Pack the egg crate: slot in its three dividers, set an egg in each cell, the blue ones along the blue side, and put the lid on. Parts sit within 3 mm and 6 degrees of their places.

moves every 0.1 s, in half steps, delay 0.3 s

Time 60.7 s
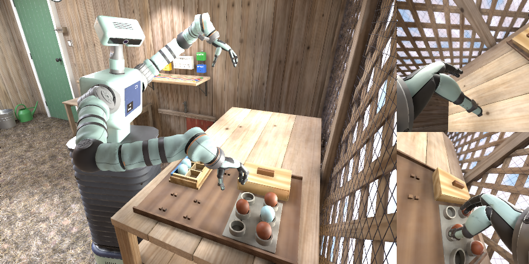C525 R523611391512599499593489535052t513507605i518572606m504572605e420578380 L528539519500600500401500514081t513510603i518411604m503410605e473513587

hold
hold
hold
R497504497
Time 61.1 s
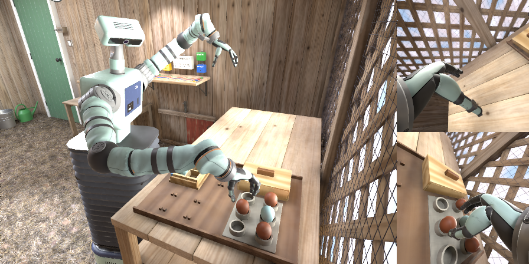C525 R529614384513599499593488535052t513507605i518572606m504572605e426581383 L528540519500600500401500514081t513510603i518411604m503410605e473513587

hold
R496514499t500505500i500496500m500495500
R494534500
R494544500t500505500m500495500
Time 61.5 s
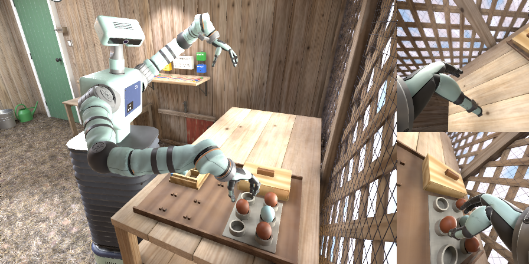C525 R529615384513599498593488535052t513507605i518572606m504572605e426581383 L528539519500600500401500514081t513510603i518411604m503410605e473513587

R494540497t500504500i500496500m500495500
R494526497t500504500i500495500m500495500
R496512499t500504500i500495500m500495500
Rt500504500i500494500m500495500
